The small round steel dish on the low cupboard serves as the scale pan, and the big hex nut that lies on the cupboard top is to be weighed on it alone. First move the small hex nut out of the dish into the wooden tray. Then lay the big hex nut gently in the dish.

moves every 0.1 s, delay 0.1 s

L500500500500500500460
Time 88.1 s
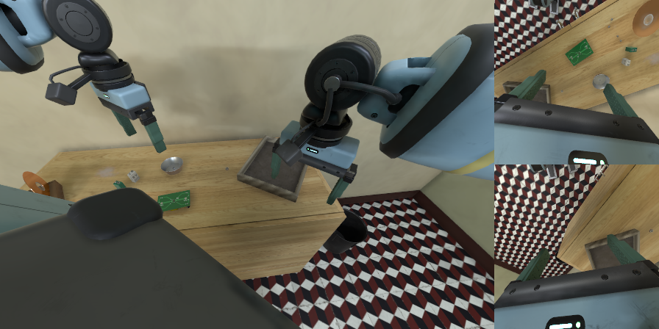C544 R530573307500600501416499555110e588529257 L441564333500600501417500556110e377507290

L498505504500499500460
L495512511501499500460
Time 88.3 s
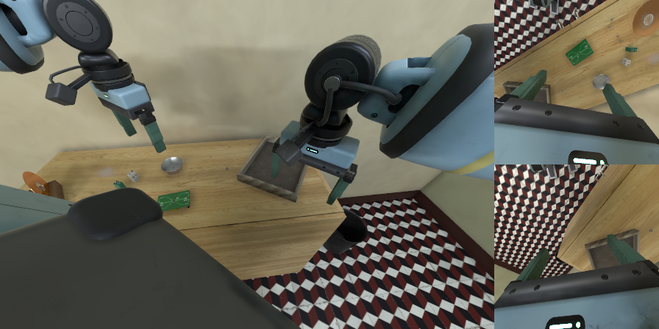C544 R530573307500600501416499555110e588529258 L441564333500600501417500555100e377507290

L492520519502498499460
L489527525502497499460
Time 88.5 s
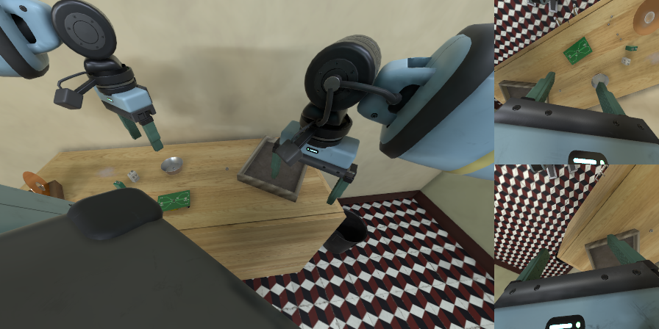C544 R530573307500600501416499555110e588529258 L439568336501600502416500555072e377509291

L488531529503497499462
L487534532503496499500
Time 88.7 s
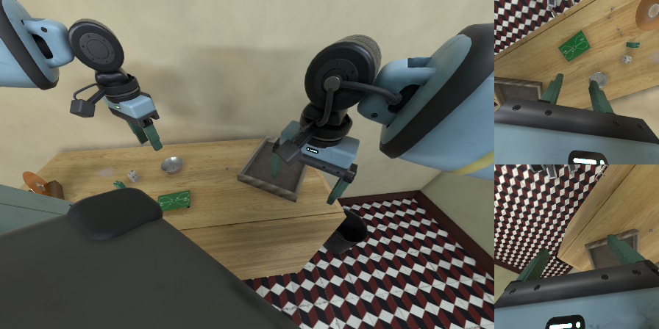C544 R530573307500600501416499555110e588529257 L437574342502600503415500552043e376512293

L486535533503496499500
L486535533504496499500
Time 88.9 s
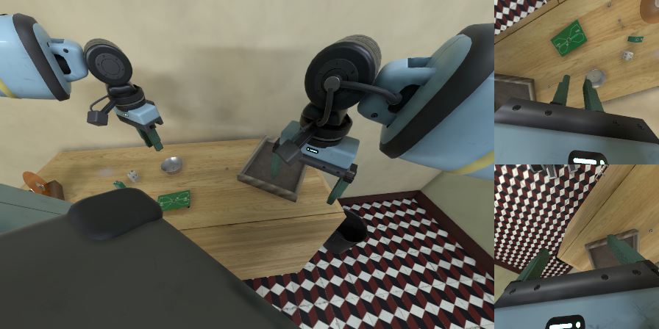C544 R530573307500600501416499555110e588529257 L434582349503600505413500550026e376516296

L486535533504496498500
L486536533503496498500
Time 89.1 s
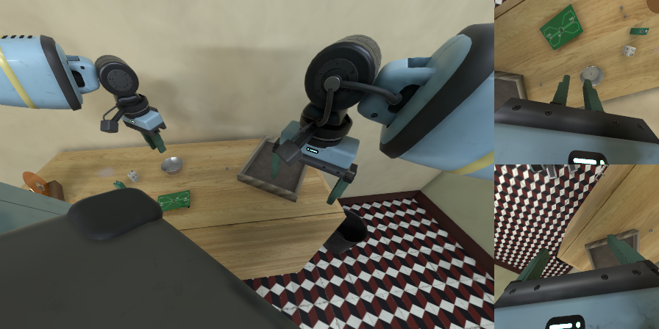C544 R530573307500600501416499555110e588529257 L431589357504600508412500547026e375520299

L486536533503496499500
L486537532504496499500
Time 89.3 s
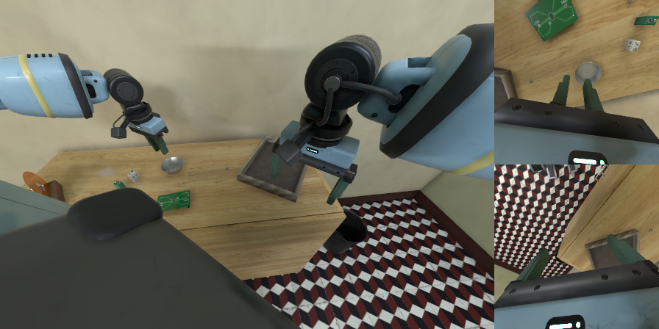C544 R530573307500600501416499555110e588529258 L428597364505599509411500545026e375525302

L488536527504497499500
L491534521503498499500
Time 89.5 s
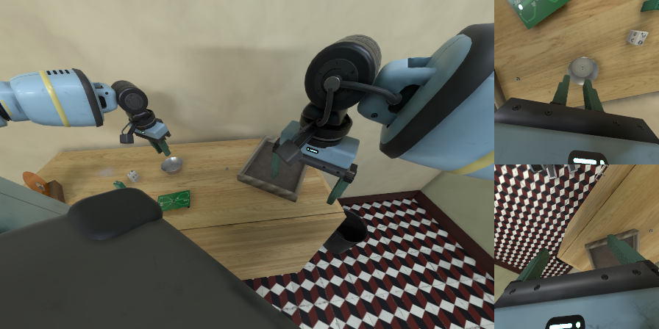C544 R530573307500600501416499555110e588529257 L426605371506599512409500542026e376532305

L494528513
L498521506501499500500
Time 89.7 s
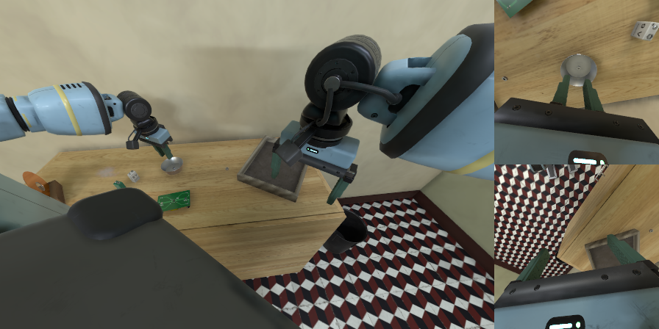C544 R530573307500600501416499555110e588529257 L424613375506599514409500541026e376539307

L500513502
L500505500
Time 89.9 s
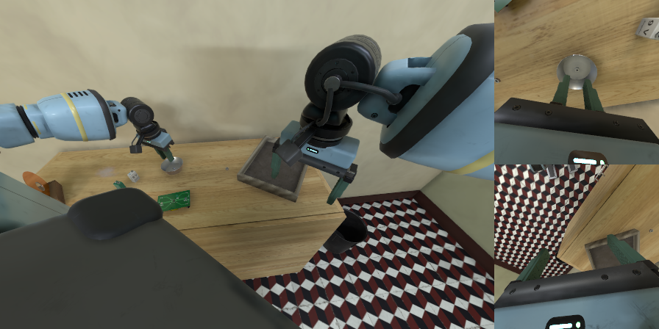C544 R530573307500600501416499555110e588529257 L424616376506599514409500541026e376543307

hold
hold
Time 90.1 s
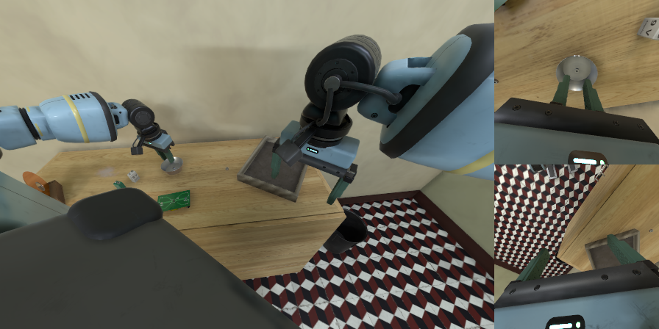C544 R530573307500600501416499555110e588529257 L424617376506599514409500540026e376544308

L501502500
L501509503
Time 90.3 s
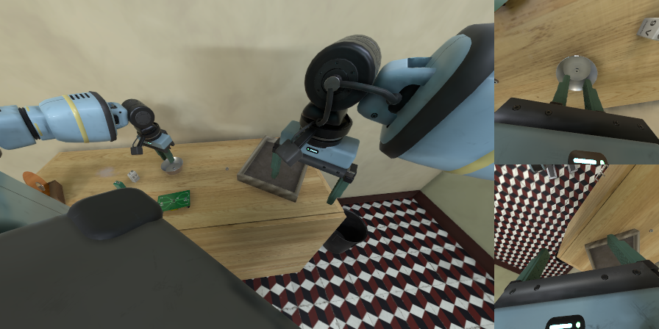C544 R530573307500600501416499555110e588529258 L424617376506599514409500540026e376544308

L502518505
L502523505
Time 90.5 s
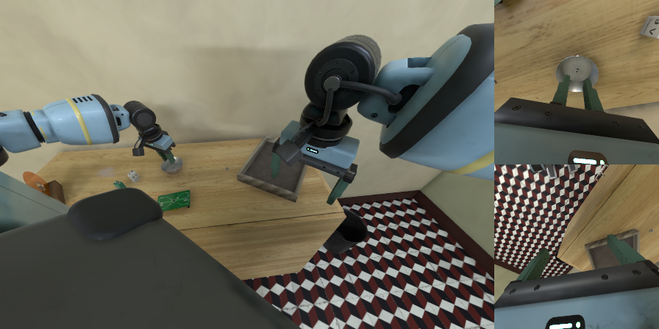C544 R530573307500600501416499555110e588529258 L424620377506599514409500540026e376547308

L501523504
L500518502
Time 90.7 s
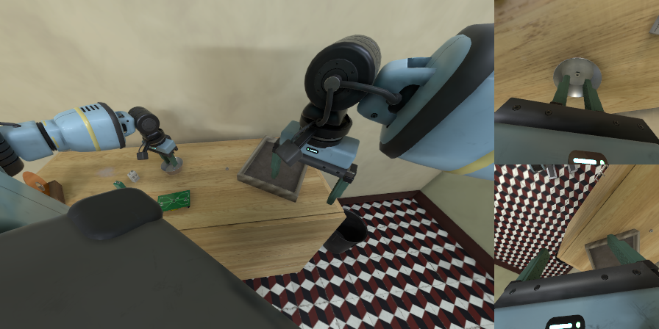C544 R530573307500600501416499555110e588529257 L425625378506599514409500540026e377553308

L500513500
L500507500
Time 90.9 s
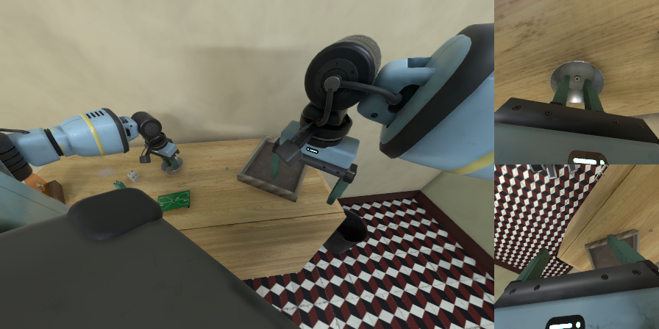C544 R530573307500600501416499555110e588529257 L425628378506599514409500540026e377557309

L500504500
hold
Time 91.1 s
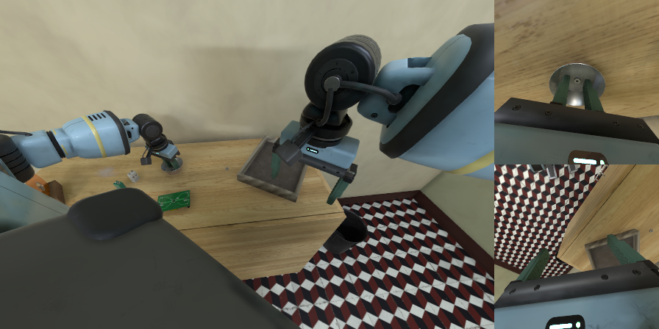C544 R530573307500600501416499555110e588529257 L425630378506599515409500540026e377558309

hold
L500500500500500500474
hold
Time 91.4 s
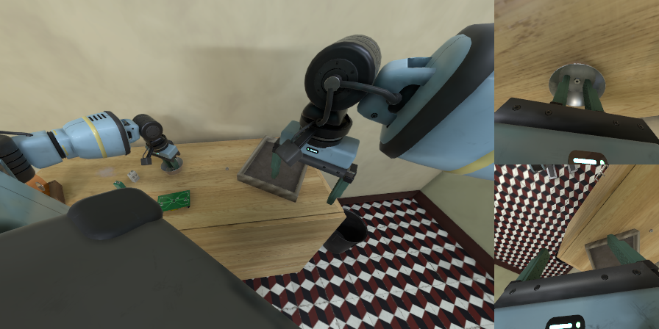C544 R530573307500600501416499555110e588529257 L425630378506599515409500540026e377559309

hold
hold
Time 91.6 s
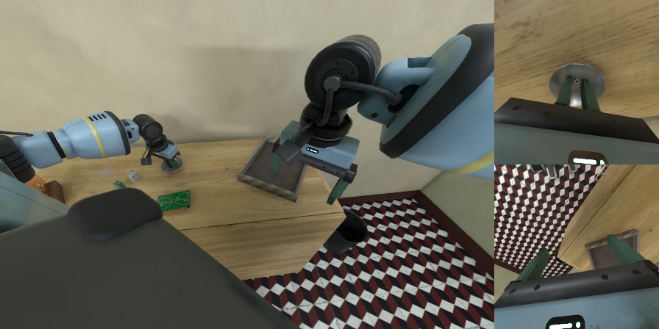C544 R530573307500600501416499555110e588529257 L425630378506599515409500540011e377559309

hold
hold
L500489500
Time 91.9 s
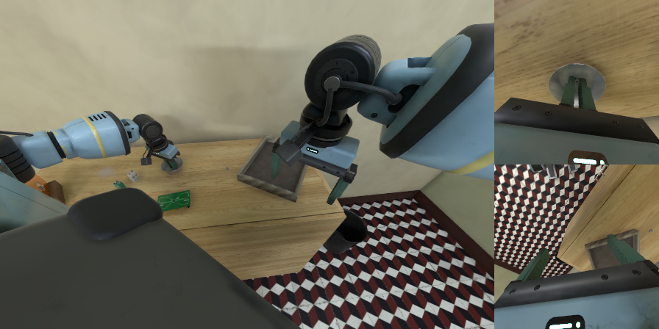C544 R530573307500600501416499555110e588529257 L425630378506599515409500540009e377559309

L502477500
L509469499
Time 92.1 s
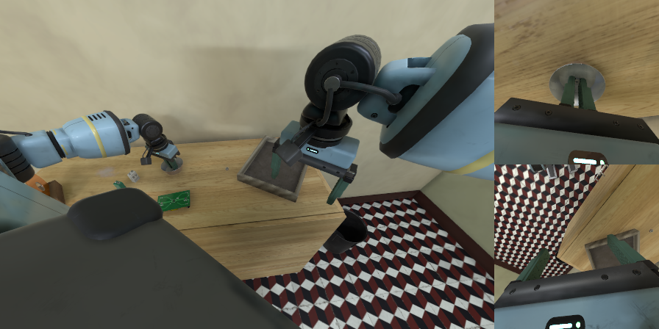C544 R530573307500600501416499555110e588529257 L425628378506599515409500540009e377557309

L518467498499500500500
L531476497499501500500
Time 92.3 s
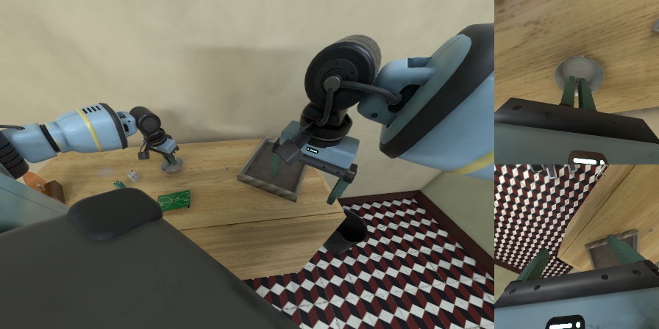C544 R530573307500600501416499555110e588529258 L426622378506599515409500540009e377555309

L542486497499503500500
L549494497499503500500
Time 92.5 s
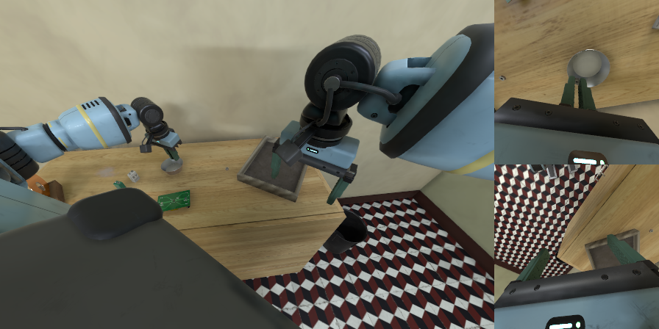C544 R530573307500600501416499555110e588529258 L432615377506599514409500541009e379561311

L551499496500503500500
L551501495500504500500
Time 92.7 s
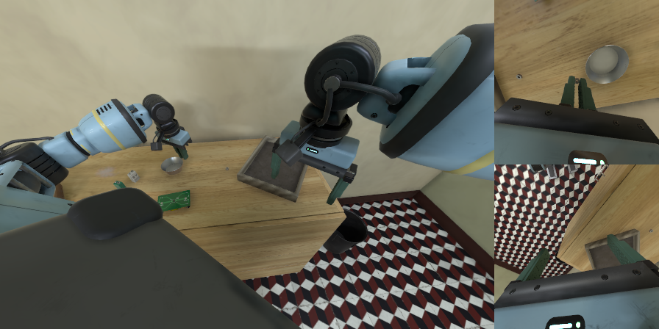C544 R530573307500600501416499555110e588529257 L443614377507599513410500543009e386570314

L550501495500504500500
L551501496500503499500
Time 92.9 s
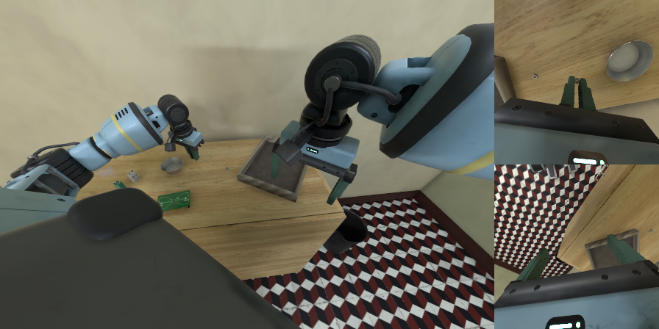C544 R530573307500600501416499555110e588529257 L454613375507599514411500546009e393577318

L551502496500503499500
L550501496500503500500
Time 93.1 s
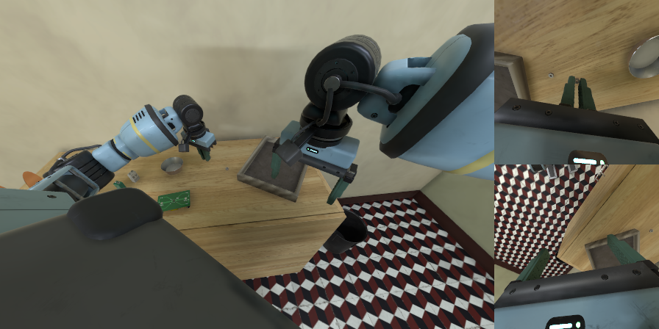C544 R530573307500600501416499555110e588529257 L465613375507599513412500548009e402581322

L550501496500503500500
L550501496500504500500e537499514
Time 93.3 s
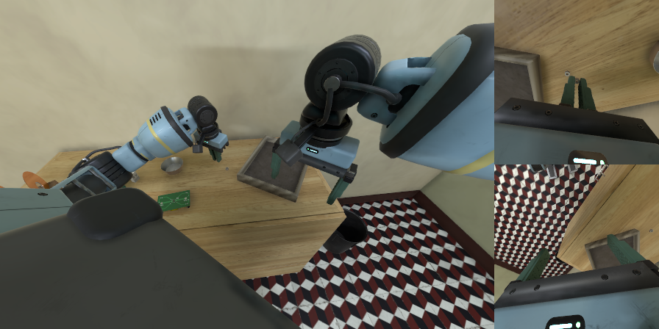C544 R530573307500600501416499555110e588529257 L473614374508599513413500550009e411584325

L550501496500504500500e536495513
L549500496500503499500
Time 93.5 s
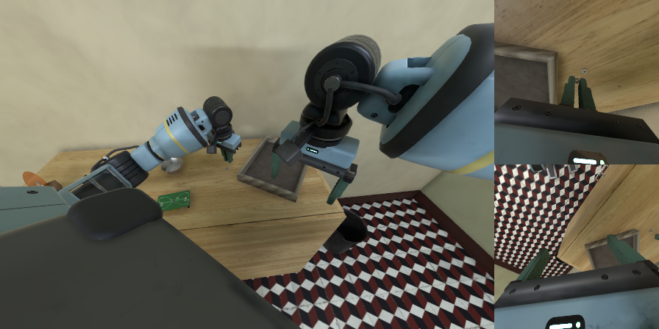C544 R530573307500600501416499555110e588529257 L487614373508599513415500553009e419585328

L550502495500503500500
L549504496500503500500
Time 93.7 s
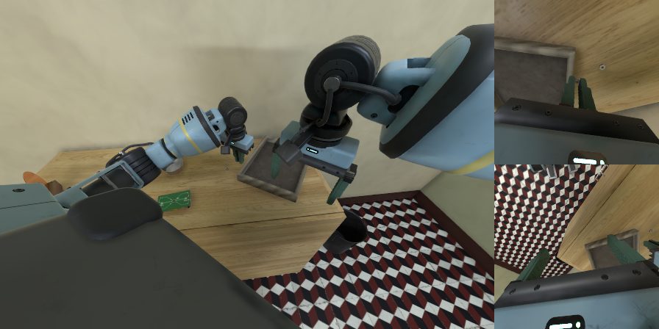C544 R530573307500600501416499555110e588529258 L498614372508599513416500555009e428585331

L547508496500503500500
L536517496
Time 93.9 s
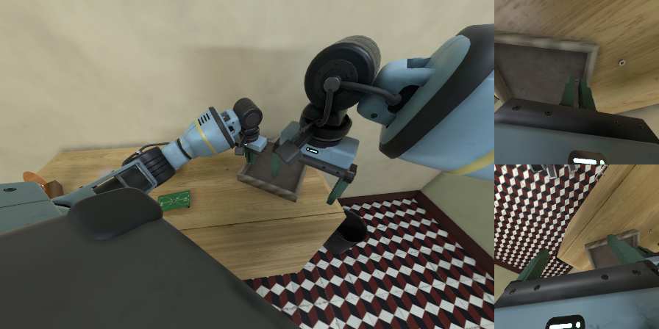C544 R530573307500600501416499555110e588529258 L509614371508599512417500556009e438585332

L523524497500501499500
L511525499500501499500
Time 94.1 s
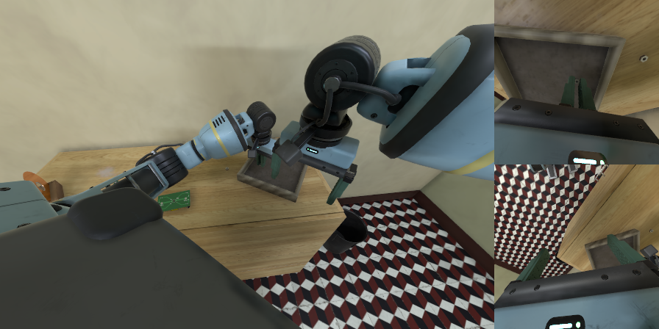C544 R530573307500600501416499555110e588529258 L518618370508599512418499558009e446586331

L503519500
L500513499
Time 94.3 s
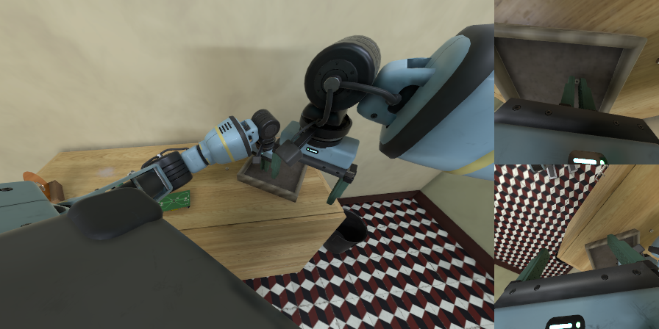C544 R530573307500600501416499555110e588529258 L521623370509599512419500558009e448588330

L500509500
L500507500
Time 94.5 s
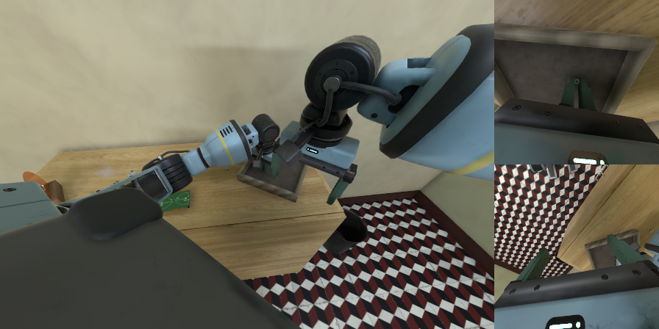C544 R530573307500600501416499555110e588529258 L521626370509599512419500558009e448589329

L499509500
hold
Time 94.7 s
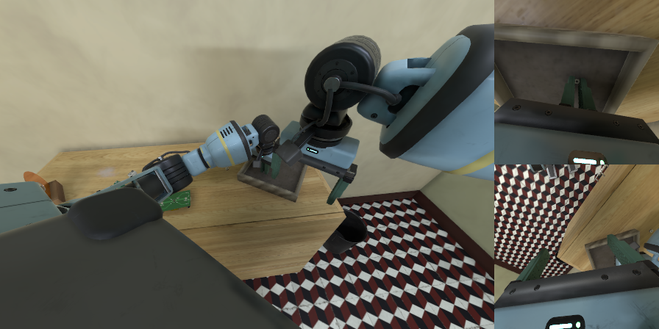C544 R530573307500600501416499555110e588529258 L521626370509599513419500558009e448589330

hold
L499505500499500501521
L499502500
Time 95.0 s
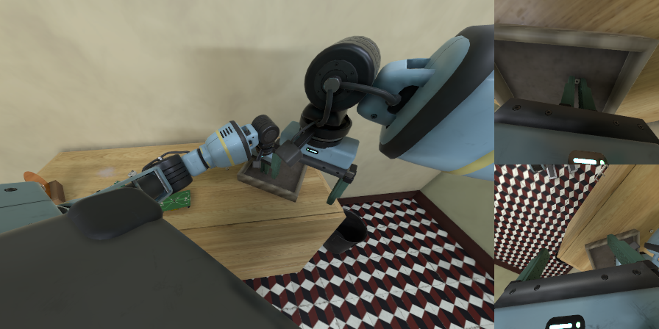C544 R530573307500600501416499555110e588529258 L521626370510599513419500559009e448589330

L500501501500500500500
L500499500
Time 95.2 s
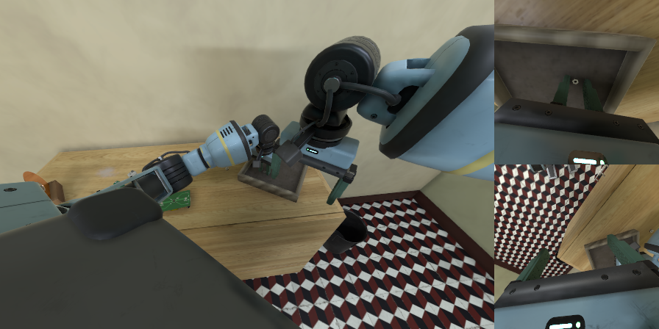C544 R530573307500600501416499555110e588529258 L521626370509599512419500559030e448589329

L500490500
L497480501
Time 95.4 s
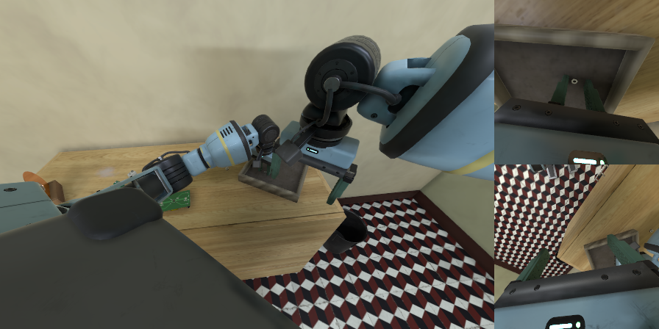C544 R530573307500600501416499555110e588529258 L521626370509599512419500559030e448589329

L488474503500501500500
L476475504500503500500
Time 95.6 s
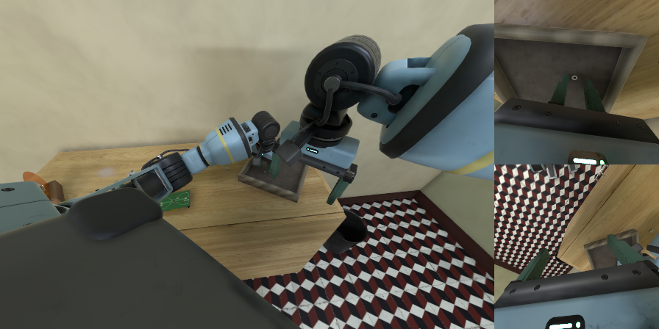C544 R530573307500600501416499555110e588529257 L521623370509599512419500559030e448588330

L464482506500504500500e467491505
L456491506499505500500
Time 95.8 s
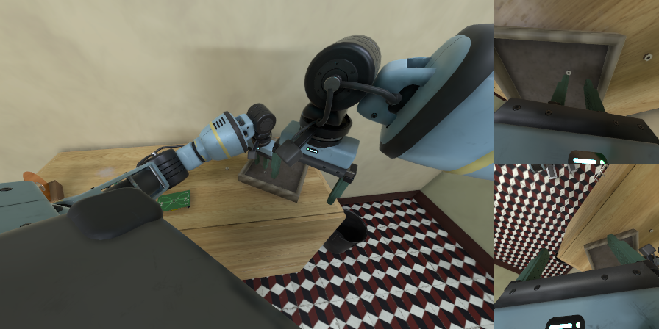C544 R530573307500600501416499555110e588529258 L516616371509599512420500560030e444586331

L454497507499505500500
L453500507500505500500
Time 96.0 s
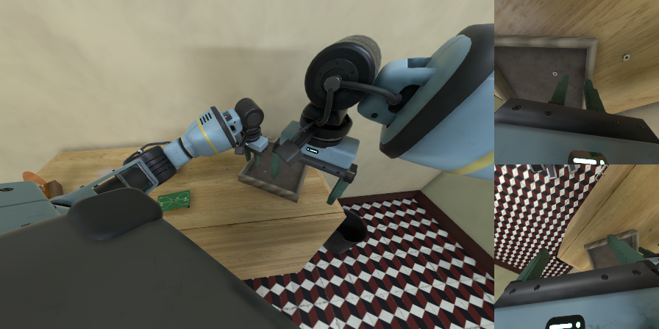C544 R530573307500600501416499555110e588529257 L506614372509599512422500563030e435584332

L453504507500505500500
L456509507500505500500
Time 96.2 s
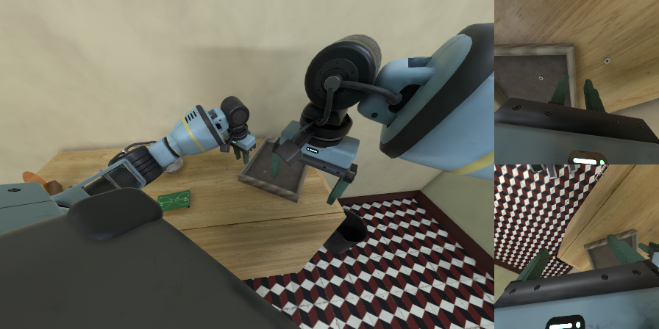C544 R530573307500600501416499555110e588529257 L496614374510599512425500566030e425583331

L467518505500505500500
L479526503500504500500
